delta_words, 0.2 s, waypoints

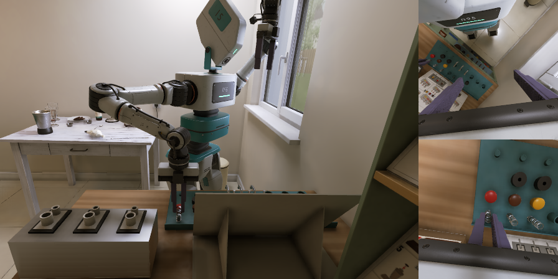R -82 478 630, 0 100 0, 100 0 8, 17. L 246 -7 1023, 0 100 0, 59 0 81, 128. Base. Camera 539, 2 33 94, 100 -5 0

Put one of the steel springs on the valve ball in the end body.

R close 6 B500500500
